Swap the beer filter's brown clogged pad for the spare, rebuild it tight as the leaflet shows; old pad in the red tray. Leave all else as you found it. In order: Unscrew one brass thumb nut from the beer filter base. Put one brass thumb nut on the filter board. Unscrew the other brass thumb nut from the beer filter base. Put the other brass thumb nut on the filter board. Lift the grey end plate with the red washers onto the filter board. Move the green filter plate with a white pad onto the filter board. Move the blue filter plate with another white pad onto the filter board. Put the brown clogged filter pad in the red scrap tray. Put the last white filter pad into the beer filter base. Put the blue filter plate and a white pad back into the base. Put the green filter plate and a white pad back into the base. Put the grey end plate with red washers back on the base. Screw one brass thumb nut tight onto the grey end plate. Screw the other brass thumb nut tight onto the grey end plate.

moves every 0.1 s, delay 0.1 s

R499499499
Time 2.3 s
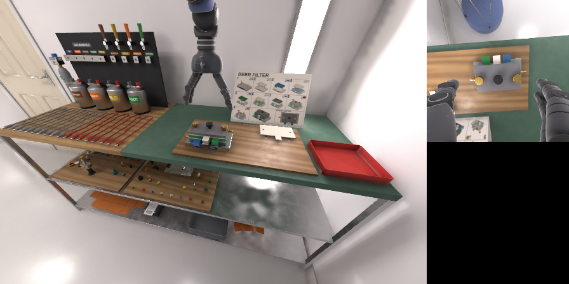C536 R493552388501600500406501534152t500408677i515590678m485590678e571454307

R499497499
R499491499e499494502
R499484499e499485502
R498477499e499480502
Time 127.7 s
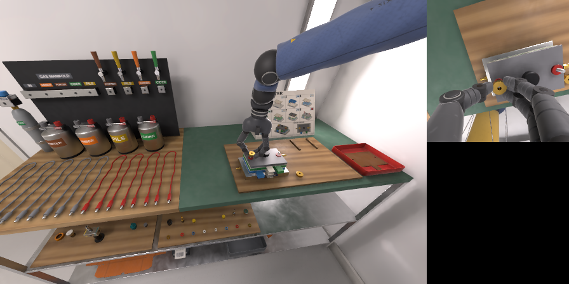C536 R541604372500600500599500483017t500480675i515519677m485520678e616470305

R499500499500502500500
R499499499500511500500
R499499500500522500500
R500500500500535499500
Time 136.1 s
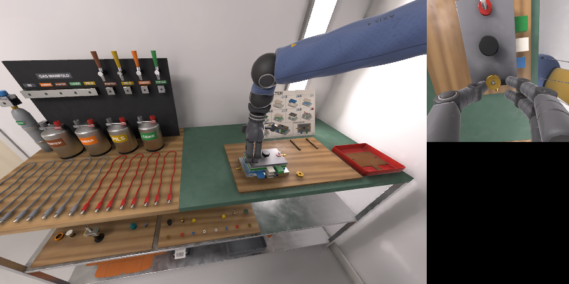C536 R540606370500600500498500400035t500468678i515525678m485525678e624481308

R518499481t500507498e520501485
R501499477t500506498e510499491
R484499479
R474499488t500501500
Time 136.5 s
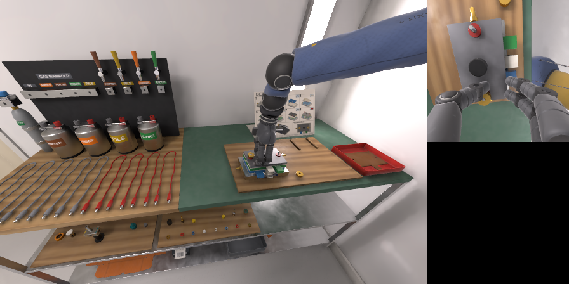C536 R547606364499600500498500400029t500473677i515525678m485525678e630481303

R469499499
R471499511t500494502
R478500520t500492502
R496501523t500491502e491503509
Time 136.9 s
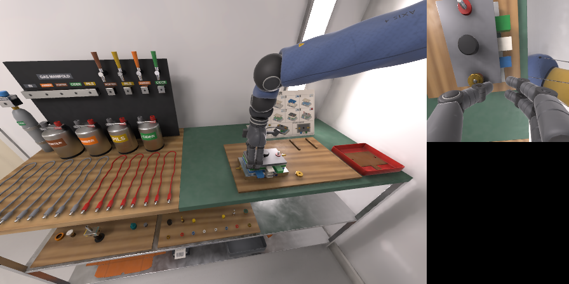C536 R537606362500600500497500400023t500479675i515525678m485525678e624481308

R513500520t500492502
R524499511t500499501
R528499501t500501500
R526499489t500504499
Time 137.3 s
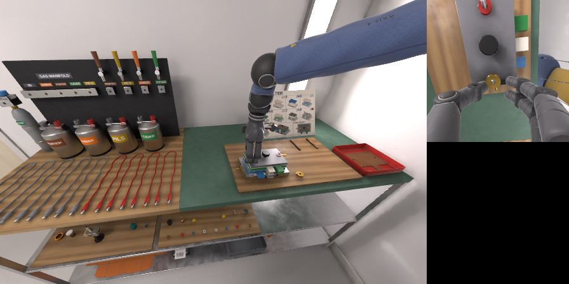C536 R542606370500600500498500400035t500467678i515525678m485525678e626482307

R519499480t500506498
R501499477t500506498e510498491
R484499480t500504499e497497500
R474499489t500501500e488499509
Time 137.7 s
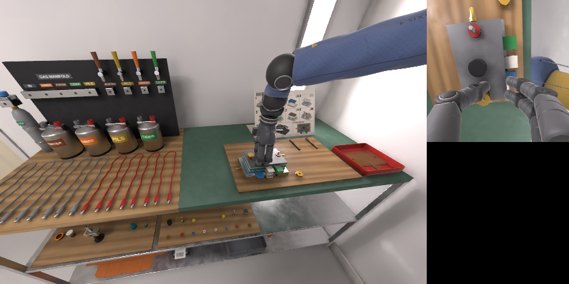C536 R546606363500600500497500400030t500473676i515525678m485525678e630481303

R468499498e483501514
R467500511t500495502e479502518
R477501520t500492503e481504517
R496500523t500491503e493505509
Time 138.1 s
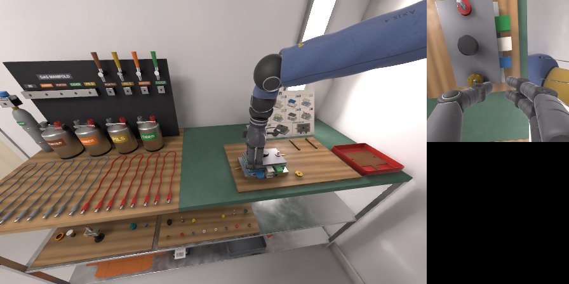C536 R536606364500600500497500400025t500477676i515525678m485525678e622481310

R514499520e505505500
R522498512t500499500e513504494
R521498504t500502499e513503493
R510498504e505502498
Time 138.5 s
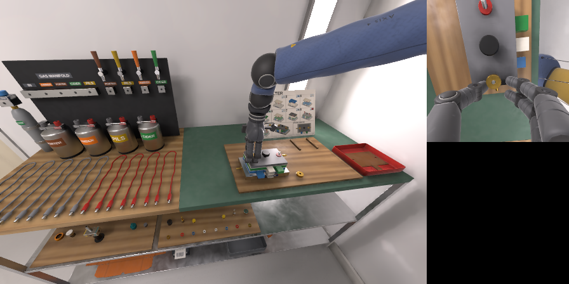C536 R540606370500600500498500400034t500469678i515525678m485525678e624481309

R498497507t500505498e496501504
R493497506t500505499e494501505
Rt500502500e498501503
Rt500500501
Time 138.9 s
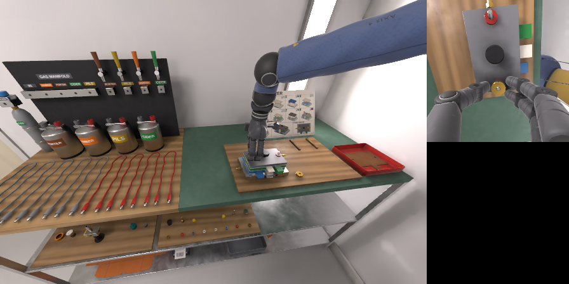C536 R542606373500600500498500400029t500474676i515525678m485525678e623481309

Rt500499500
Rt500504500i500495500m500496500
R498500500500501500500t500512500i500488500m500488500
R498500500500504500500t500508497i500494498m500495498
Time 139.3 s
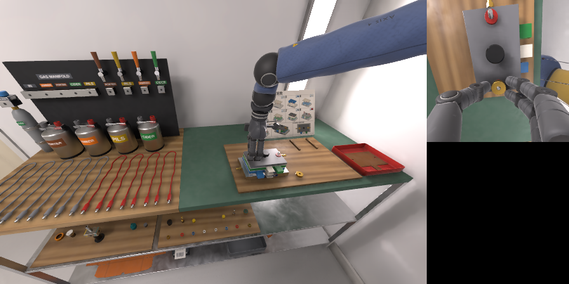C536 R542606373500600500497500400025t500476677i515523678m485523678e623482309

R499500499500510500500t500516493i500489495m500489495
R499500499500519500500t500526486i500481491m500480491
R499499499500532500500t500528486i500480491m500478491e505510503
R499498498500544500500t500529486i500479492m500477491
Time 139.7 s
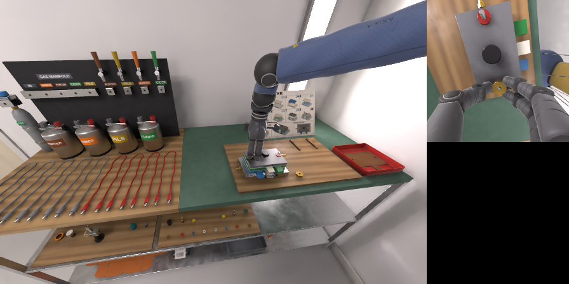C536 R542606373500600500482500402018t500479676i515518677m485521677e624483310

R499498498500550500500e508513503
R499498498500549500500i500481492
R497498500500538499500i500484493m500475490
R497498501500525500500
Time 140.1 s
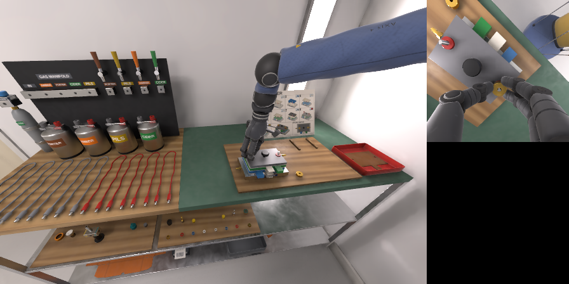C536 R542606372500600500421500439015t500481675i515515676m485521678e627489311

R497498501500519500500
R499499500500499500500
hold
hold
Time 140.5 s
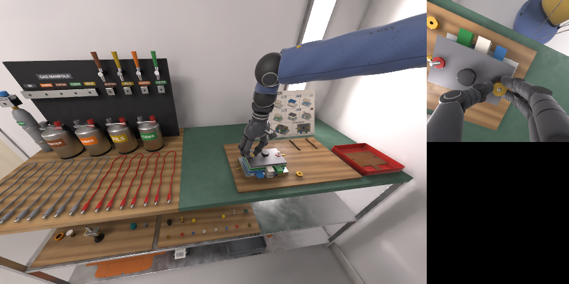C536 R542606372500600500413500450015t500481675i515515676m485521678e628490311

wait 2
R498498500t500525489i500485494m500477491
Rt500511496i500493498m500489497
R498497500t500499500i500501500m500500501
R499494500t500498500i500502500m500502500
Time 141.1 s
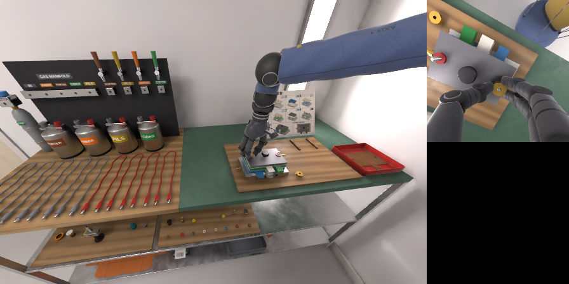C536 R542606372500600500415500448016t500480676i515516677m485522678e629490311

R499484500t500498499i500503499m500503499e496486493
R503474499500497500500t500497499i500503499m500503499e492469483
R519476495500488500500t500490501i500511500m500508500e503470475
R537485492501478499500t500484501i500518501m500514500
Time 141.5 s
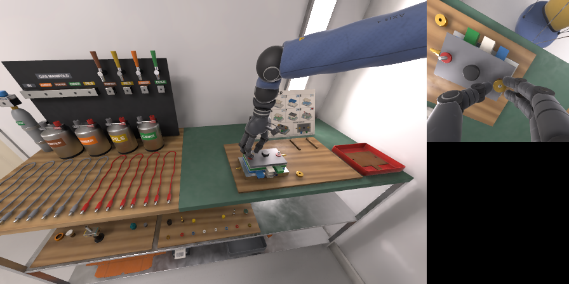C536 R543601372500600500416500446022t500477675i515519676m485525678e627483307

R548494492501473500500i500515501m500511500
R550498492500471500500i500509501e529497471
R549499492500470499500t500497500e527499472
R548498491500470499500e529505473
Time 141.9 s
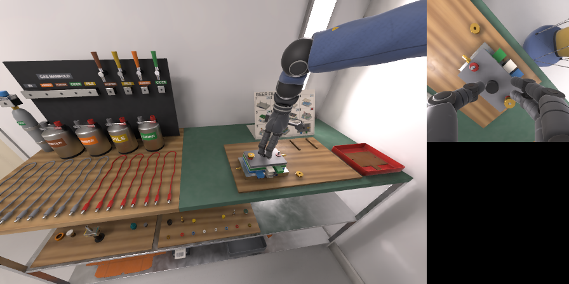C536 R564597369499600501445500416053t500462676i515537678m485538678e640478292

R548499490500470499500i500501500
R549499491500470499500
R549500491500471499500
R546504492500472499500e519502475
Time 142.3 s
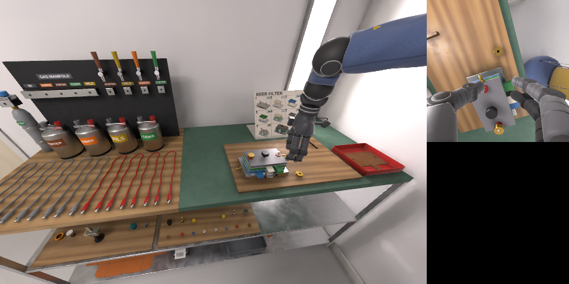C536 R583597366499600501482500402054t500461676i515538678m485538678e649479282

R533519494500479499500e515509488
R518535496500488499500e512518502
R506545498500495499500e510524511
R501543500
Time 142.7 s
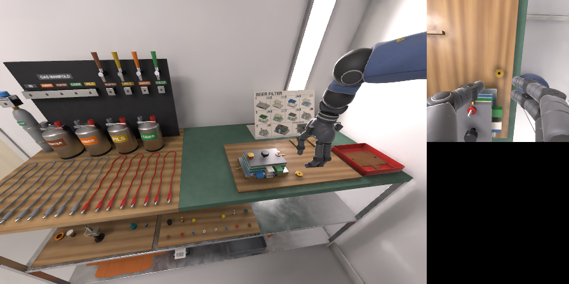C536 R598605364499600500512500401054t500461676i515538678m485538678e656483277

R499532499e510526511
R498520499e509521507
R498509499
R499502499
